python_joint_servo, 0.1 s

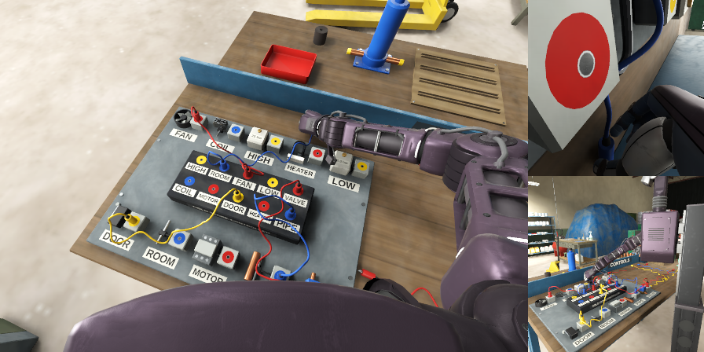R joints 63 39 -99 82 15 -30 7, 602 -159 16, 60 -40 -69, 41 90 -17, 16, tips 13 20 104, 13 60 105, 6 37 62, -8 34 56, -18 33 50. Torso joints 726. Base. Head 0 62. Camera 116 -2 608, 47 0 -88, 0 -100 0
arm.servo_j([1.096, 0.675, -1.726, 1.433, 0.257, -0.526, 0.114])
arm.gripper.move(0.016)
arm.move_thumb(0.013, 0.020, 0.104)
arm.move_index(0.013, 0.060, 0.105)
arm.move_middle(0.006, 0.037, 0.062)
arm.move_ring(-0.008, 0.034, 0.056)
arm.move_little(-0.018, 0.033, 0.050)
torso.move(0.726)
base.move(0.000, 0.000, 0.000)
head.move(-0.001, 1.083)

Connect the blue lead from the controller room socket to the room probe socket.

arm.servo_j([1.096, 0.677, -1.727, 1.433, 0.259, -0.523, 0.113])
arm.gripper.move(0.015)
arm.move_thumb(0.013, 0.022, 0.104)
arm.move_index(0.013, 0.058, 0.105)
head.move(0.002, 1.082)
